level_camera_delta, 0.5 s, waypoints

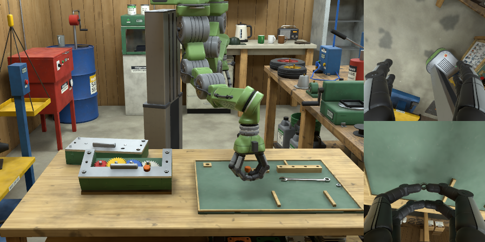R 213 567 1142, 3 99 -12, 97 0 23, 7, tips 19 -12 130, 18 11 131, -18 6 130, -18 -5 130. L 226 520 2286, 0 100 0, 41 0 -91, 126, tips 18 74 147, 18 -74 147, -18 -74 147, -18 74 147. Base. Camera 1498, 0 31 95, 100 0 0

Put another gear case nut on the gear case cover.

R500433500501500500493t500506497i500491495m500492496r500508496 L500500500 B500500500
